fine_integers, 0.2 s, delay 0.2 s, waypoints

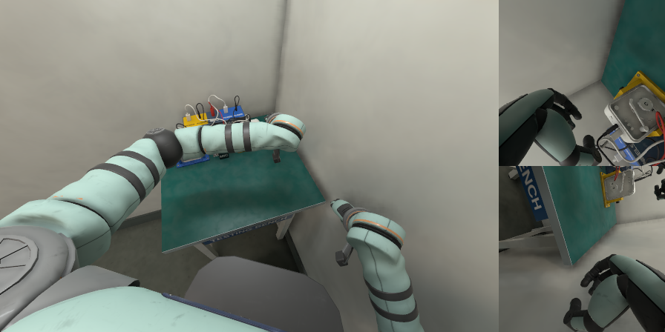R 357 -197 868, 18 -49 -86, 83 54 -14, 12, tips 15 22 90, 15 57 92, 5 37 62. L 582 99 978, 40 78 -48, -86 50 10, 17, tips 14 -19 90, 14 -60 91, 6 -37 62. Base. Head 14 49. Camera 121 18 1380, 56 16 -81, 24 -97 -3
35658,-19727,86842,12426,23923,-5106,1214,1473,2220,9024,1469,5697,9178,524,3692,6247,58162,9914,97837,-10228,18965,7307,1721,1403,-1857,9011,1388,-6007,9124,558,-3671,6191,0,0,0,2388,8497

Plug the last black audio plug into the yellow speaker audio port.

35748,-19752,86826,12422,23914,-5111,1223,1470,2249,9032,1476,5619,9174,524,3693,6258,52905,8735,98033,-8004,20903,5458,1796,1380,-1776,8996,1356,-6075,9108,559,-3658,6151,30,-72,-8,2261,8471
